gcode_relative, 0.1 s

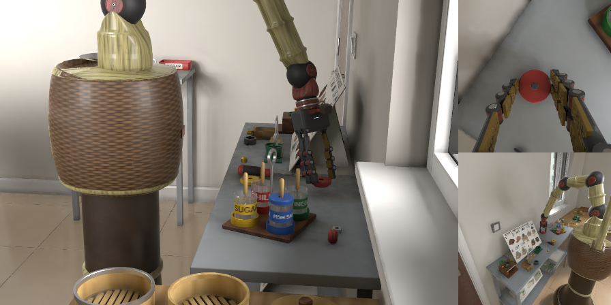R 607 -193 58, 22 -31 -93, -83 -56 -1, 54. Camera 472 -1832 603, -7 96 -29, 100 7 1

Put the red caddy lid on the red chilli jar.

G91 G1 X-13.0 Y-12.9 Z14.8 A0.0 B-0.1 C-1.4 S44.2
